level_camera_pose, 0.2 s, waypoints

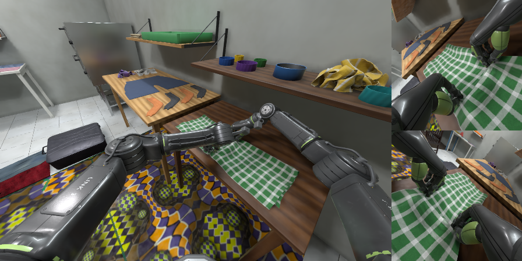R 212 474 519, -6 100 -8, -82 0 58, 0, tips 12 52 120, 24 55 126, 4 65 123, -12 60 120, -28 59 109. L 94 475 444, 9 100 2, 26 -1 -97, 0, tips 11 -47 121, 23 -53 126, 5 -67 123, -13 -56 122, -28 -57 109. Base. Head 0 38. Camera 1240, 0 62 79, 100 0 0
R553619380494600492418500558000t500500500i500500500m500500500r500500500l500500500 L524619361509600502526499403000t500500500i500500500m500500500r500500500l500500500 B500500500 E500500

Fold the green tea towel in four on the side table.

R554620380495600492418501558000t507519489i495479491m500498500r500499500 L523620361508600501526499403000t507478488i495523489m500501499r500501500 E500499
